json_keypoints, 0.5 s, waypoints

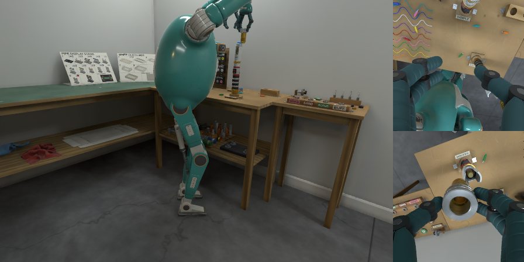R 335 107 1224, 0 -1 -100, -50 87 0, 39, tips 0 -28 145, 12 28 147, -12 29 147. L 305 345 1263, 1 1 -100, 81 -59 0, 43, tips 0 30 146, 12 -30 146, -12 -29 147. Base. Camera -126 -1454 1074, 11 94 -32, 99 -10 3
{"right": {"points": [335.8, 107.9, 1344.5, 349.9, 81.5, 1224.6, 320.6, 132.3, 1224.3], "thumb": [0.0, -27.5, 145.3], "index": [11.5, 27.7, 146.5], "middle": [-11.5, 28.7, 146.5]}, "left": {"points": [304.1, 343.7, 1383.1, 330.2, 326.1, 1263.2, 279.3, 362.9, 1263.1], "thumb": [0.0, 30.4, 145.5], "index": [11.5, -29.7, 146.5], "middle": [-11.5, -29.2, 146.9]}, "base": [0.0, 0.0, 0.000]}

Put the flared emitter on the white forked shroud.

{"right": {"points": [317.6, 130.6, 1344.2, 334.9, 116.4, 1224.2, 299.4, 142.6, 1224.1], "thumb": [0.0, -14.6, 141.4], "index": [11.5, 18.0, 143.5], "middle": [-11.5, 18.1, 143.9]}, "left": {"points": [304.4, 343.7, 1383.0, 330.4, 326.2, 1263.0, 279.7, 362.8, 1262.9], "thumb": [0.0, 30.7, 145.6], "index": [11.5, -29.1, 146.9], "middle": [-11.5, -29.1, 147.0]}}
